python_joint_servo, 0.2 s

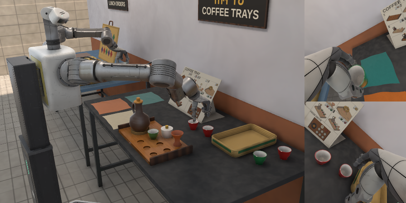R joints 73 73 -100 104 42 -37 76, 695 -359 148, 0 -1 -100, 100 4 0, 85, tips 10 1 134, 26 101 136, 7 102 136, -11 43 71. L joints 70 88 -68 98 -106 58 -134, 638 427 304, 1 0 -100, -98 -21 -1, 49, tips 13 -16 134, 26 -81 135, 7 -83 135, -11 -47 60. Torso joints 783. Base. Camera -334 -1502 828, 50 79 -36, 84 -54 -4
right.servo_j([1.273, 1.266, -1.743, 1.815, 0.725, -0.651, 1.325])
right.gripper.move(0.085)
right.move_thumb(0.010, 0.001, 0.134)
right.move_index(0.026, 0.101, 0.136)
right.move_middle(0.007, 0.102, 0.136)
right.move_ring(-0.011, 0.043, 0.071)
left.servo_j([1.230, 1.541, -1.189, 1.703, -1.852, 1.013, -2.342])
left.gripper.move(0.049)
left.move_thumb(0.013, -0.016, 0.134)
left.move_index(0.026, -0.081, 0.135)
left.move_middle(0.007, -0.083, 0.135)
left.move_ring(-0.011, -0.047, 0.060)
torso.move(0.783)
base.move(0.000, 0.000, 0.000)

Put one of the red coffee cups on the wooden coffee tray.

right.servo_j([1.281, 1.200, -1.735, 1.658, 0.804, -0.664, 1.320])
right.move_ring(-0.011, 0.044, 0.072)
left.servo_j([1.227, 1.539, -1.191, 1.703, -1.854, 1.010, -2.340])
left.gripper.move(0.035)
left.move_thumb(0.013, -0.026, 0.134)
left.move_index(0.025, -0.077, 0.134)
left.move_middle(0.007, -0.079, 0.134)
torso.move(0.785)
